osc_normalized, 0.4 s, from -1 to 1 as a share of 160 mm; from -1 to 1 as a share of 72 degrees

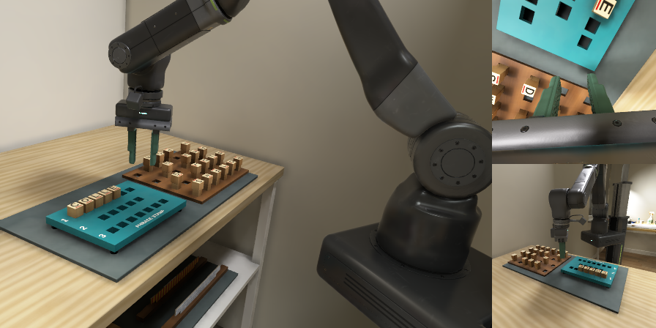R 533 331 91, 0 0 -100, 46 89 0, 33. Base. Camera -258 613 403, 77 -54 -34, -53 -84 13

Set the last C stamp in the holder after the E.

[0.375, -0.558, -0.009, 0.005, 0.001, 0.491, 0.40, 0.000, 0.000, 0.000]
